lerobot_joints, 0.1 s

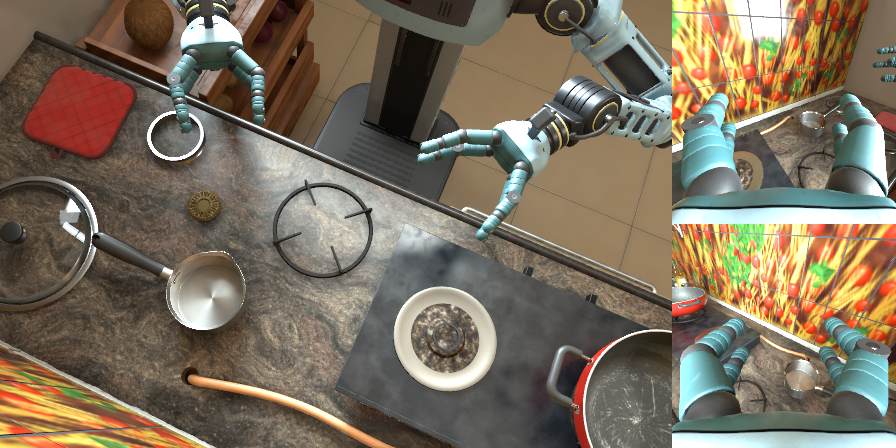R joints 36 33 -5 130 53 -68 94, 533 -147 369, 82 56 -13, 58 -81 9, 82, tips 19 -48 131, 19 50 131, -19 50 131, -19 -50 131. L joints 16 65 6 140 60 -41 115, 494 183 359, 84 -53 -7, -54 -84 -2, 112, tips 19 66 131, 19 -66 131, -19 -66 131, -19 66 131. Torso joints 642. Camera 832 128 1041, -31 -10 -94, -41 91 4
{"right_j1.pos": 36.0, "right_j2.pos": 33.3, "right_j3.pos": -4.6, "right_j4.pos": 130.4, "right_j5.pos": 53.2, "right_j6.pos": -67.7, "right_j7.pos": 94.5, "right_grip.pos": 74, "right_thumb_x.pos": 18.6, "right_thumb_y.pos": -48.4, "right_thumb_z.pos": 131.1, "right_index_x.pos": 18.6, "right_index_y.pos": 50.0, "right_index_z.pos": 131.3, "right_middle_x.pos": -18.6, "right_middle_y.pos": 50.0, "right_middle_z.pos": 131.3, "right_ring_x.pos": -18.6, "right_ring_y.pos": -50.0, "right_ring_z.pos": 131.3, "left_j1.pos": 16.1, "left_j2.pos": 65.5, "left_j3.pos": 5.7, "left_j4.pos": 139.8, "left_j5.pos": 60.1, "left_j6.pos": -41.3, "left_j7.pos": 114.7, "left_grip.pos": 100, "left_thumb_x.pos": 18.6, "left_thumb_y.pos": 66.1, "left_thumb_z.pos": 131.0, "left_index_x.pos": 18.6, "left_index_y.pos": -66.2, "left_index_z.pos": 131.0, "left_middle_x.pos": -18.6, "left_middle_y.pos": -66.2, "left_middle_z.pos": 131.0, "left_ring_x.pos": -18.6, "left_ring_y.pos": 66.2, "left_ring_z.pos": 131.0, "t1.pos": 642.2}

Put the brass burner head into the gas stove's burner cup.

{"right_j1.pos": 29.8, "right_j2.pos": 36.3, "right_j3.pos": -3.6, "right_j4.pos": 130.1, "right_j5.pos": 51.4, "right_j6.pos": -71.3, "right_j7.pos": 96.2, "right_grip.pos": 67, "right_thumb_x.pos": 18.6, "right_thumb_y.pos": -45.5, "right_thumb_z.pos": 131.6, "right_index_x.pos": 18.6, "right_index_y.pos": 45.6, "right_index_z.pos": 131.8, "right_middle_x.pos": -18.6, "right_middle_y.pos": 45.6, "right_middle_z.pos": 131.8, "right_ring_x.pos": -18.6, "right_ring_y.pos": -45.6, "right_ring_z.pos": 131.8, "left_j1.pos": 16.1, "left_j2.pos": 65.4, "left_j3.pos": 5.6, "left_j4.pos": 139.8, "left_j5.pos": 59.9, "left_j6.pos": -41.3, "left_j7.pos": 114.7, "left_grip.pos": 100, "left_thumb_x.pos": 18.6, "left_thumb_y.pos": 66.1, "left_thumb_z.pos": 131.0, "left_index_x.pos": 18.6, "left_index_y.pos": -66.2, "left_index_z.pos": 131.0, "left_middle_x.pos": -18.6, "left_middle_y.pos": -66.2, "left_middle_z.pos": 131.0, "left_ring_x.pos": -18.6, "left_ring_y.pos": 66.2, "left_ring_z.pos": 131.0, "t1.pos": 642.2}
